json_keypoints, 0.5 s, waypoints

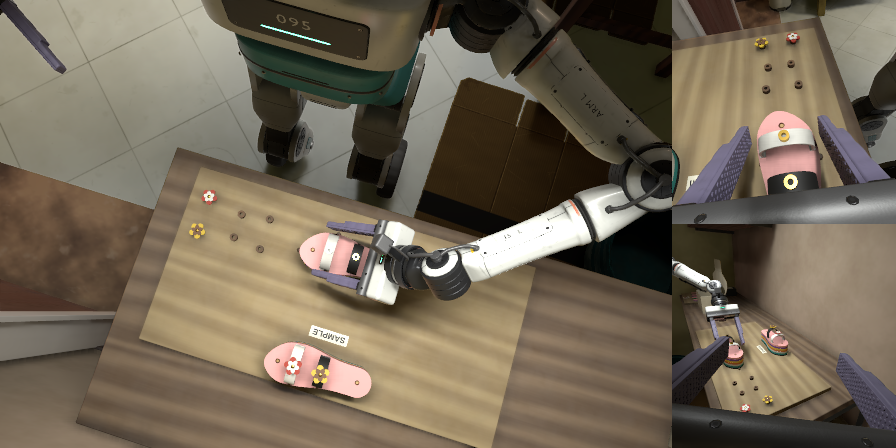R 327 -372 338, 52 84 -17, 84 -54 -10, 128. L 390 114 105, -1 -72 -69, -100 1 0, 80. Base. Camera 491 167 1072, -15 -5 -99, -29 96 -1
{"right": {"points": [264.7, -472.8, 358.9, 264.9, -332.5, 345.0, 388.9, -412.1, 330.8]}, "left": {"points": [391.4, 200.7, 188.1, 340.6, 114.4, 105.3, 440.3, 113.3, 105.3]}, "base": [0.0, 0.0, 0.000]}

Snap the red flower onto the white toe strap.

{"right": {"points": [264.8, -473.0, 358.2, 264.9, -332.7, 344.4, 388.9, -412.3, 330.1]}, "left": {"points": [385.8, 117.6, 202.7, 344.4, 34.6, 119.7, 409.8, 27.9, 119.8]}}
